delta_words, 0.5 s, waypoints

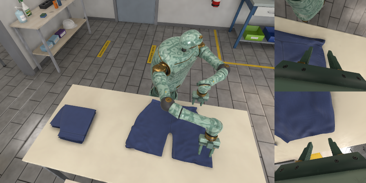R 392 1012 374, -12 90 -42, 97 1 -26, 53. L 442 1023 765, 1 100 1, 97 -1 -23, 50. Base. Camera 1106, -2 75 66, 100 3 0

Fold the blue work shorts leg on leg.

R right 46 down 20 near 17 tipnear 1 ccw 1 close 3 L left 3 down 12 near 1 tipaway 0 B500500500
